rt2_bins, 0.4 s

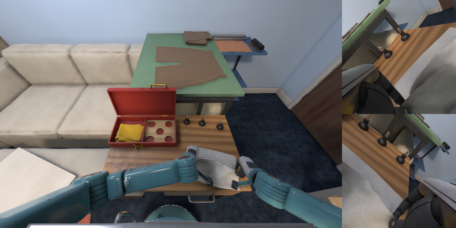R 318 -302 743, 0 0 -100, 96 -27 0, 0, tips 15 41 123, 16 55 124, 6 45 63. L 367 -97 744, 0 0 -100, -95 32 0, 0, tips 15 -35 125, 17 -49 125, 7 -44 67. Base. Head 0 50. Camera 148 0 1351, 64 0 -76, 0 -100 0

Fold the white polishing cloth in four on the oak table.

0 161 133 183 126 121 144 255 128 128 128 128 128 128 128 128 128 151 131 182 126 123 136 254 128 128 128 128 128 128 128 127 126 128 128 128 128 128
